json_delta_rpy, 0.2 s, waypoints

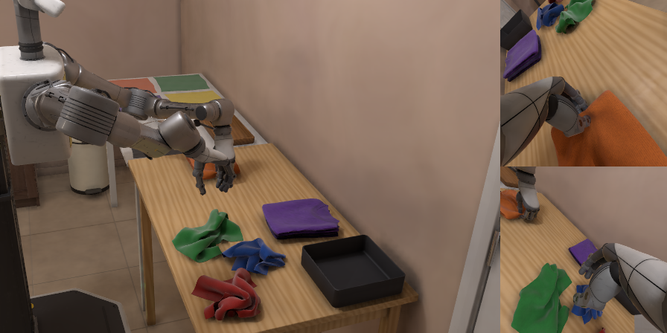R 472 -360 973, 0 0 -100, 98 22 0, 39, tips 14 23 134, 25 78 135, 7 78 135, -12 79 131. L 634 43 798, 1 34 -94, 2 94 34, 3, tips 18 -44 131, 24 -64 134, 6 -63 134, -11 -62 132. Base. Camera 19 -1720 1747, 35 83 -44, 93 -37 4

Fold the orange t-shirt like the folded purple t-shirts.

{"right": {"position": {"x": 0.0, "y": -0.1, "z": -0.7}, "grip": 0.37, "thumb": {"thumb_x": 0.1, "thumb_y": -0.2, "thumb_z": 0.0}, "index": {"index_x": -0.1, "index_y": -1.8, "index_z": -0.1}, "middle": {"middle_x": -0.1, "middle_y": -1.8, "middle_z": -0.1}, "ring": {"ring_x": 0.0, "ring_y": -0.4, "ring_z": 0.0}}, "left": {"position": {"x": 0.7, "y": 1.9, "z": 0.0}, "rotation": {"roll": 3.1, "pitch": 0.0, "yaw": 0.0}, "grip": 0.00, "thumb": {"thumb_x": 0.0, "thumb_y": -9.3, "thumb_z": -3.8}, "index": {"index_x": -0.9, "index_y": 8.1, "index_z": -2.8}, "middle": {"middle_x": -0.1, "middle_y": 1.6, "middle_z": -0.6}, "ring": {"ring_x": 0.0, "ring_y": 0.7, "ring_z": -0.1}}, "base": {"forward": 0.0, "left": 0.1, "turn_left": 0.0}}
